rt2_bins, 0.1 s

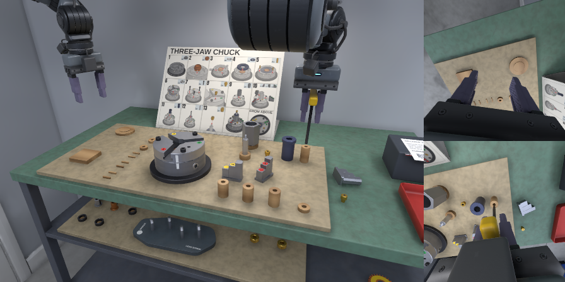R 376 -295 142, -2 1 -100, 2 -100 -1, 22. L 330 330 160, 0 0 -100, 91 -40 0, 62. Base. Camera -302 -285 382, 85 31 -43, 33 -94 -2

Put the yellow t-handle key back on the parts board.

0 129 128 126 126 128 128 222 128 128 128 128 128 128 87 128 128 128
